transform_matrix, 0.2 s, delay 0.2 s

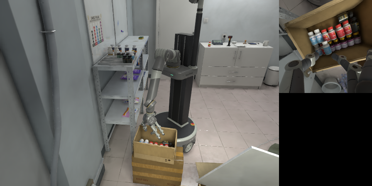R 585 249 614, 2 -4 -100, -27 96 -4, 40, tips 0 -33 176, 30 125 157, 0 30 178, -30 124 157. Base. Camera 1325 1140 1577, -53 -72 -46, -80 60 -3
matrix: -0.962 -0.272 0.018 0.585 -0.272 0.961 -0.037 0.249 -0.007 -0.041 -0.999 0.614; gripper: 0.040; thumb: 0.000 -0.033 0.176; index: 0.030 0.125 0.157; middle: 0.000 0.030 0.178; ring: -0.030 0.124 0.157
base: 0.000 0.000 0.000

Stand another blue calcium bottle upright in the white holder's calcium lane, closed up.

matrix: -0.798 -0.599 0.059 0.589 -0.602 0.794 -0.081 0.240 0.002 -0.100 -0.995 0.588; index: 0.030 0.125 0.156; middle: 0.000 0.029 0.178; ring: -0.030 0.123 0.158
